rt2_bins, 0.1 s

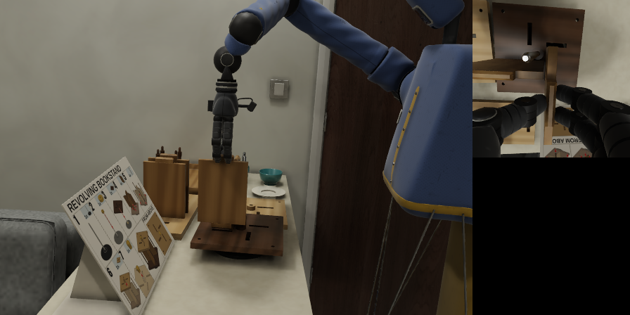R 675 211 291, 0 5 -100, -4 100 5, 6, tips 0 -15 176, 15 12 178, -15 13 178. Base. Camera 460 1403 581, 14 -96 -24, -99 -16 4

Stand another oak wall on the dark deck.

0 128 128 127 128 128 128 255 128 128 128 128 128 128 128 128 128 128 128 128
